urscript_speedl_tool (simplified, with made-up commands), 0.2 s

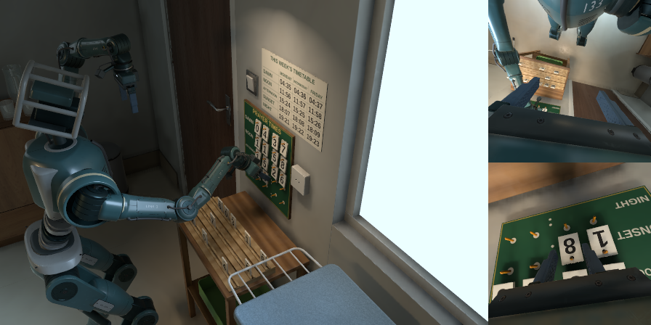R 63 1040 1480, 63 70 34, -47 0 88, 47. L -415 665 1397, 0 100 0, -50 0 86, 110. Camera 1930, -1 55 83, 100 2 0

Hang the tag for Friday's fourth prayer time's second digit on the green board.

right: speedl(in_tool([0.023, 0.002, -0.024, 0.00, 0.00, 0.00]), a=5)
right: rq_move(130)
left: speedl(in_tool([0.000, 0.000, 0.000, 0.00, 0.00, 0.00]), a=5)
left: rq_move(0)
